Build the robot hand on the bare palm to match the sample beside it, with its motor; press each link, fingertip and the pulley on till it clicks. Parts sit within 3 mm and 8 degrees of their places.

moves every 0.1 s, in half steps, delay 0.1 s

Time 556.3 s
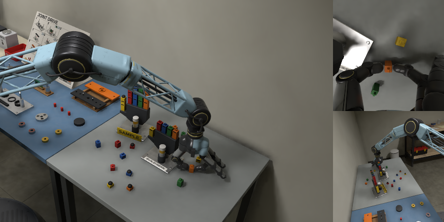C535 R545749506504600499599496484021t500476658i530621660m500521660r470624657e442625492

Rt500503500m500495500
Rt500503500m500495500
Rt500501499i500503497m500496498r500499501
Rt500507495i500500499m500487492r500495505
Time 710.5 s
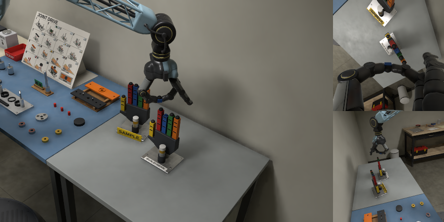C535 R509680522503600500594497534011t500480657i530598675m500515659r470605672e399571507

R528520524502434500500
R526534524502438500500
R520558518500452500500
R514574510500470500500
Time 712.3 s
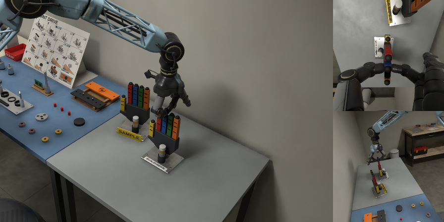C535 R516698528503600503562496579011t500480657i530598675m500515659r470605672e412581502

R500510500
R500512500
R500514500
R500518500
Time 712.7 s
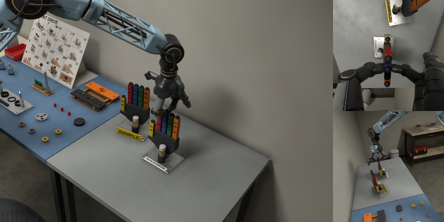C535 R517699528503600503562496579011t500480656i530598675m500515659r470605672e413582502

R500520500
R498522500
R500522500
R500500500
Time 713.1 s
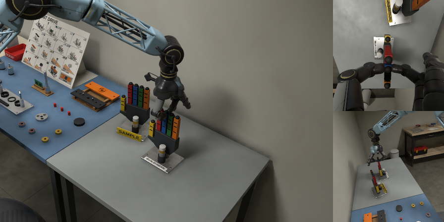C535 R516700528503600503562495579012t500480656i530598675m500515659r470605672e413582502

hold
hold
R500502500
hold
hold
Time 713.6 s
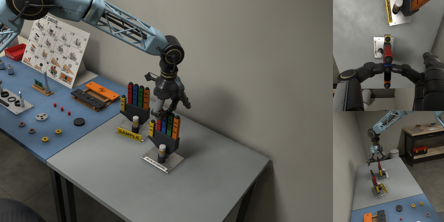C535 R517700528503600503562496579012t500480656i530598675m500515659r470605672e413582502

R498498500
R498494500
R500494500
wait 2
R500494500t500507497m500488494r500501499
Rt500500499m500499500r500501500
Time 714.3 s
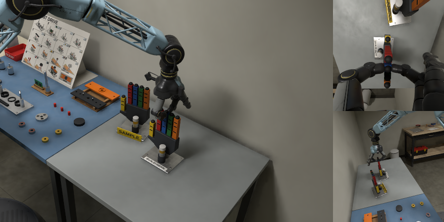C535 R517700528502600503562496579011t500480657i530598675m500515659r470605672e413582502

Rt500499500m500500499
Rm500500499r500502499
Rt500500499m500500499
Rt500499499m500500499r500499501
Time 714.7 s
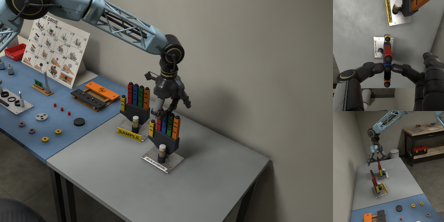C535 R517699528503600503562496579015t500478657i530598675m500517660r470606672e413582502

Rt500495500i500502499m500504499r500501500
Rt500492501i500514492m500509499r500509493
Rt500494501i500515491r500509494
Rt500498501i500513491m500505501r500512491
R498498500t500501500i500507495m500501501r500512491
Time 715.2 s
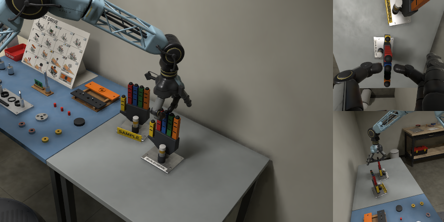C535 R517699528503600503562496579028t500472658i530609669m500524659r470611668e413582502

R498484500t500498500i500513489m500503501r500510492
R498466500t500494500m500506500
R486436498t500491500i500509492m500509500r500503497
R470414496
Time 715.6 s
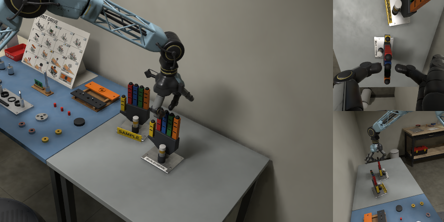C535 R516696528503600503562496579034t500471658i530619662m500527660r470624658e411580502

R450414492i500505496r500502498
R438434490r500504496
R444462492
R460480494i500504496
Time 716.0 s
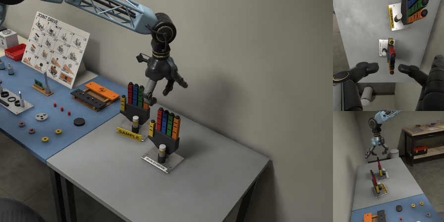C535 R507679526503600503562495579047t500464657i530621660m500534660r470622660e399571501

R482494498
R496498498r500503497
Ri500504496
hold
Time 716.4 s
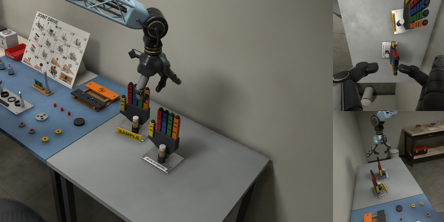C535 R502677526503600503562495579048t500463657i530621660m500534660r470622660e394568501

hold
hold
hold
hold
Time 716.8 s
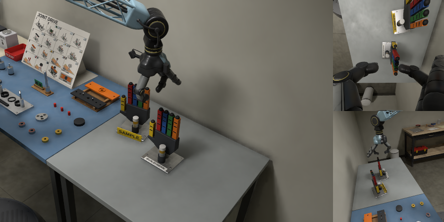C535 R502677526503600503562496579048t500463657i530622660m500534660r470621660e394568501

Rr500503497
hold
hold
Rr500503497
